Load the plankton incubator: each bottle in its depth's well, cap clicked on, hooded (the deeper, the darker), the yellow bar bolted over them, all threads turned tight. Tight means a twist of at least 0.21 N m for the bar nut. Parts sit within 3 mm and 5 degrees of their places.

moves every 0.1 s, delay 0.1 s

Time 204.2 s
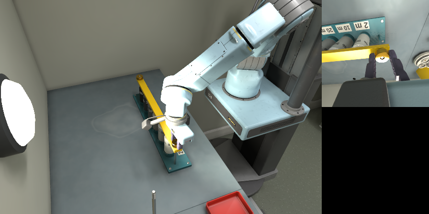C541 R515655387500600499544499410036e577551399

hold
hold
R497500500500489500500
R493500501500475500500
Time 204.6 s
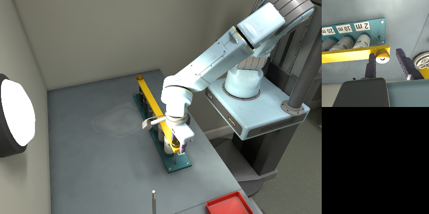C541 R515655387501600500549499413043e576551400

R490500499499461500500
R491499496499450500500
R494499493500445500500
R496499491500445500500
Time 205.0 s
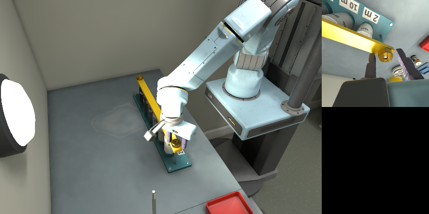C541 R511655386501600500594499465043e567548406

R498500490500444500500
R500500490500444500500
R503500490500444501500
R505500491500445501500
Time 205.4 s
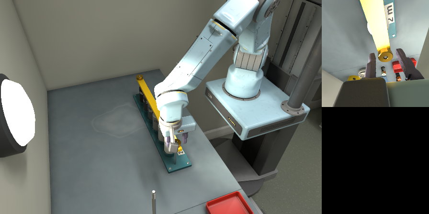C541 R511655381501600501589499546043e561546411

R507500492500444500500
R508500494500443500500
R509500496500444500500
R510499497500445500500
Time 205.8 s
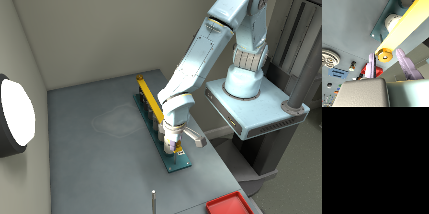C541 R515655379501600501524499597043e556544416

R510500499500444500500
R510500502500444500500
R510500505500444500500
R509500506500444501500
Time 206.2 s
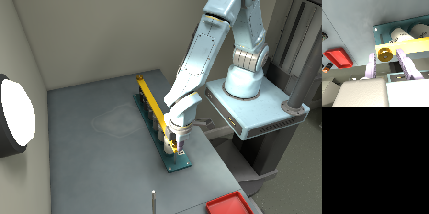C541 R519655379500600501444499583043e552542422

R507500508500443500500
R505500509500444500500
R503500510500445500500
R502500510500445500500
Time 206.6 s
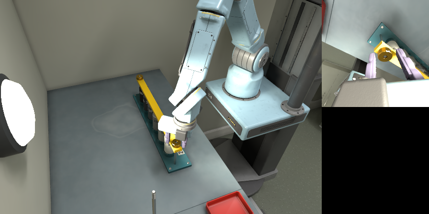C541 R522655383500600500401500513043e547541429

R499500510500444500500
R497500510500444500500
R495501509500444500500
R493501508501444500500
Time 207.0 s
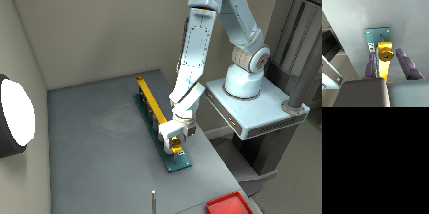C541 R521655387500600500425500434043e539542437

R492500506501445500500
R491500504500446500500
R490500502500446500500
R490500500500447500500
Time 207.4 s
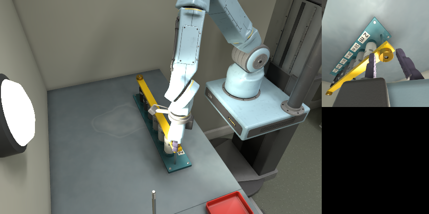C541 R517655389500600500497500400043e532545444

R492500498500447500500
R492500496501446500500
R494500494501454500500e480516509
R498501494500469499500e483514508
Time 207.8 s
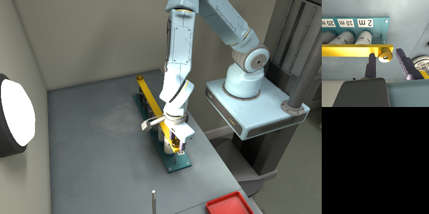C541 R514655387500600500567500425043e524550448

R500501496500483500500e491508503
R501500497500493500500e498503500
R501500499
hold
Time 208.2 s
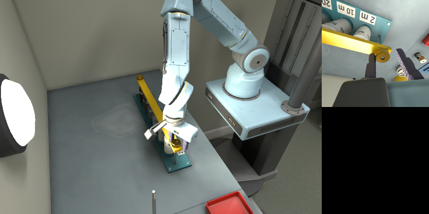C541 R514655386500600500578500437043e522552449

hold
R500500500500500500478
hold
hold
hold
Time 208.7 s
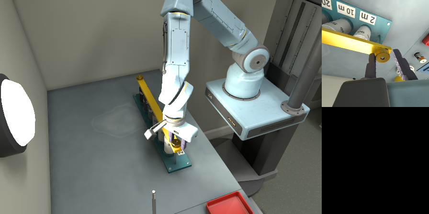C541 R514655386500600500578500437029e522552449

hold
hold
R501500501500512500500e507494495
R503500503500533500490e516487489
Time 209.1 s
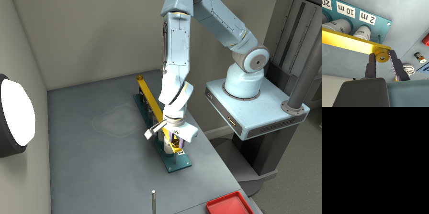C541 R514655386501600500576500436029e523551448

R504500504500548500500
R505500503500552500500
R506500502500553500500
R506500500500555500500
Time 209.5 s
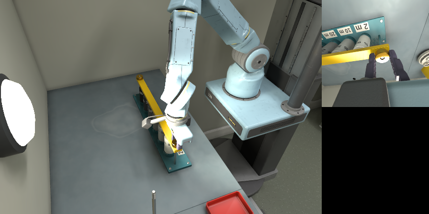C541 R516655387501600500518500402028e530546443

R506500499500555500500
R506500498500556500500
R505500497500556500500
R504500495500559500500
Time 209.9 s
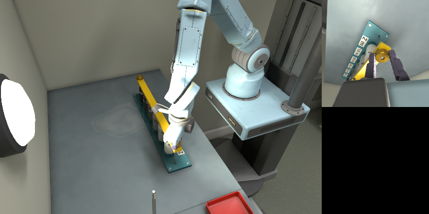C541 R519655386501600500440501420028e537543437

R503500494500560500500
R501500494500559500500
R500500493500560500500
R498500493500561500500
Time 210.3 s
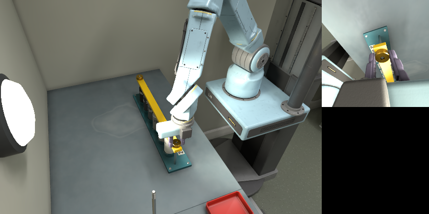C541 R520655383501600500400501496028e545542430

R497500494500560500500
R495500495500559500500
R494500495500559500500
R493500497500560500500
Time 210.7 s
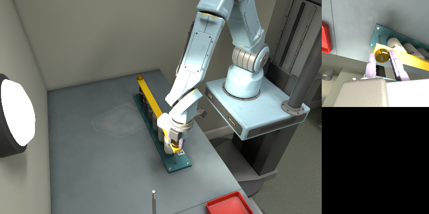C541 R518655380500600500435500576028e551542423

R493500498500559500500
R492500500500560500500
R492500501500560500500
R493500503500560500500
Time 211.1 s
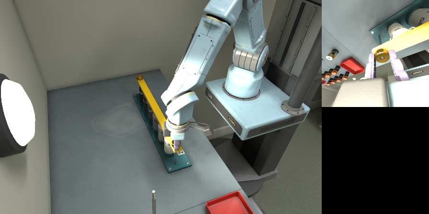C541 R515655380500600501519499598028e556544416

R494500504499559500500
R495500506499560500500
R496500506500559500500
R497500507500559500500
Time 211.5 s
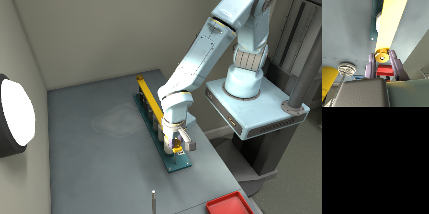C541 R513655382500600500588500547028e562545411

R499500507500560500500
R501501507500559500500
R502501507500559500500
R504501506500560499500
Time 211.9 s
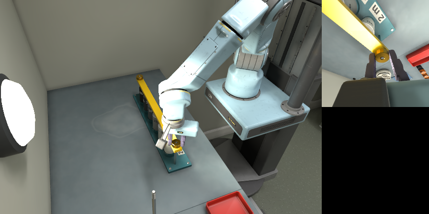C541 R513655385500600500592500460028e570548404

R505501505500559499500
R504501503500542500500
R501501501500518500500
hold
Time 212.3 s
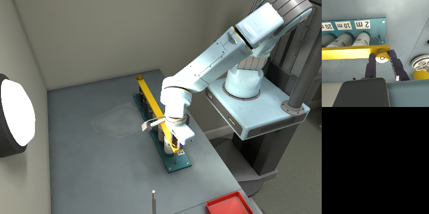C541 R515655387500600500544500410028e576552399

hold
R499500500500499500515
hold
R500501500
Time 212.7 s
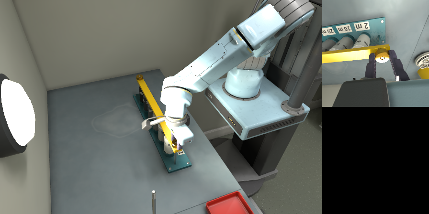C541 R514655387500600500543500410035e576552399

hold
R500501501500496500500
R497500502500484500500
R494500501500470500500
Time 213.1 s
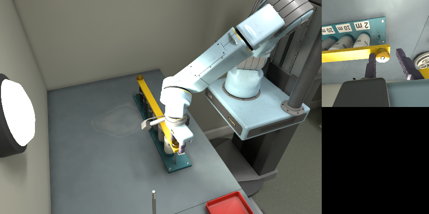C541 R514655387500600500548500412043e575551400

R492500498500455501500
R492500495500447501500
R494499492500444500500
R496499490500443500500
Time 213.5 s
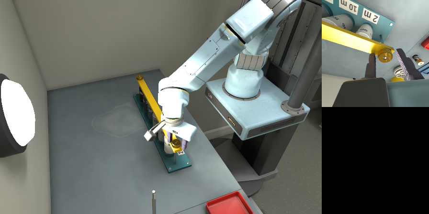C541 R511656386500600500592500461043e567548406

R499500489500443500500
R501500490500443500500
R504499490500444500500
R506499491500445500500
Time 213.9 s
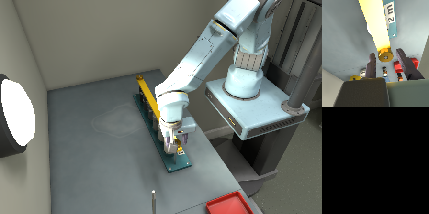C541 R511655381500600500590500544043e560546411

R507500493500444500500
R508500495500445500500
R510500496500444500500
R511500498500443500500
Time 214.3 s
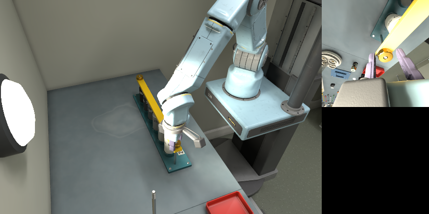C541 R514655378500600500527500596043e555544417

R510500501500444500500
R509500503500445501500
R509500505500445501500
R508500507500444500500
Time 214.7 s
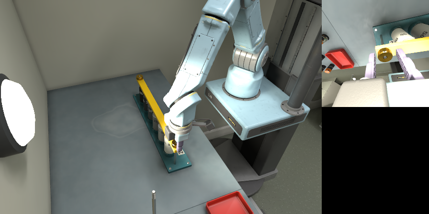C541 R519655379500600500446500584043e551542423

R506500508500444500500
R505500509500445500500
R503500510500443500500
R500500511501444500500
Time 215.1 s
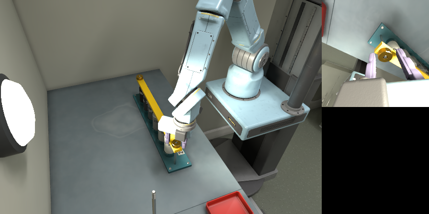C541 R521655382500600500401500515043e545541430

R498500510501444500500
R496500509500444500500
R494500509500444500500
R493500508500444500500
